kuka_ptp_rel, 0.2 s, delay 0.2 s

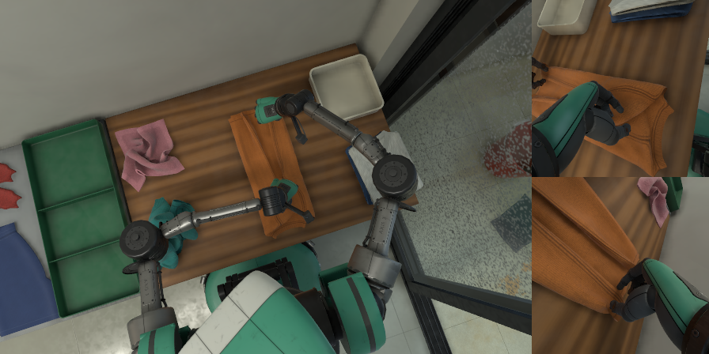R joints 107 42 -119 75 122 -40 -75, 635 -212 31, 32 -21 -92, 11 98 -19, 12, tips 15 28 124, 15 66 125, 7 44 72, -10 40 65, -21 39 59. L joints 84 5 -89 100 65 -77 52, 338 -163 48, -31 17 -93, -64 69 34, 12, tips 15 -28 124, 15 -66 125, 7 -44 74, -10 -40 66, -22 -40 57. Torso joints 205. Base. Camera 262 -72 1164, 16 -5 -99, -31 -95 0

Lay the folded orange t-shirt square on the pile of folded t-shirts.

R: PTP_REL {A1 0.00, A2 -0.06, A3 0.02, A4 -0.03, A5 -0.02, A6 0.00, A7 0.05}
R: GRIP(11.9)
R: SET_middle({middle_x 0.1, middle_y -0.3, middle_z 1.6})
L: PTP_REL {A1 -0.01, A2 0.18, A3 -0.01, A4 0.40, A5 -0.06, A6 -0.09, A7 0.21}
L: GRIP(11.5)
L: SET_little({little_x 0.9, little_y 1.0, little_z 0.8})
